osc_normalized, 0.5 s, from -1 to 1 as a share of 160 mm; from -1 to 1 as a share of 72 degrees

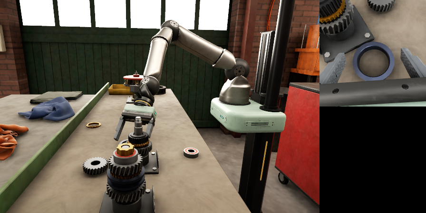R 553 376 35, 31 67 -67, 91 -42 0, 93. Base. Camera 519 1034 328, -9 -96 -27, -100 9 2

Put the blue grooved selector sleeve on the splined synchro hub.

[0.001, 0.001, -0.093, 0.000, 0.000, 0.000, -0.70, 0.000, 0.000, 0.000]
